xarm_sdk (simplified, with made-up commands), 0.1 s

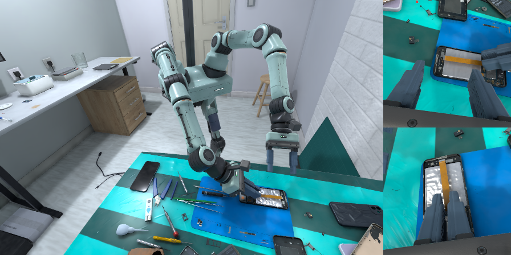R 653 -107 35, 41 65 -64, 82 -56 -5, 10. L 647 -1 84, 62 -45 -65, -58 -81 1, 60. Camera 908 -396 570, -76 27 -58, 39 92 -9
right.set_servo_cartesian([652.6, -106.7, 35.3, -175.9, -49.9, 52.5])
right.set_gripper_position(86)
left.set_servo_cartesian([646.5, -1.0, 84.1, 179.3, -49.8, -35.0])
left.set_gripper_position(544)

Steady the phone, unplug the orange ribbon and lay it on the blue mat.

right.set_servo_cartesian([651.5, -106.3, 40.6, -175.8, -49.9, 52.5])
right.set_gripper_position(64)
left.set_servo_cartesian([646.6, -1.2, 83.8, 179.3, -49.7, -35.1])
